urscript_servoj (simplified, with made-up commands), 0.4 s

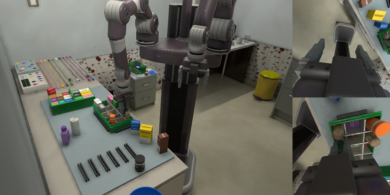R joints 10 45 44 103 0 -11 -61, 311 -235 83, 0 0 -100, 77 -64 0, 17. L joints -18 9 28 119 0 23 18, 336 100 299, 0 0 -100, 0 -100 0, 94. Torso joints 872. Base. Camera 1185 134 718, -83 -24 -50, -28 96 2
right: servoj([0.1786, 0.7776, 0.7617, 1.7946, 0.0056, -0.1929, -1.0585])
right: rq_move(209)
left: servoj([-0.3109, 0.1575, 0.4966, 2.0791, -0.0019, 0.4088, 0.3125])
left: rq_move(0)
set_torso([0.872])
set_base([0.000, 0.000, 0.0000])

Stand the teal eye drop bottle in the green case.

right: servoj([0.1797, 0.7894, 0.7650, 1.7854, 0.0050, -0.1998, -1.0585])
right: rq_move(212)
left: servoj([-0.3113, 0.1579, 0.4964, 2.0787, -0.0021, 0.4096, 0.3131])
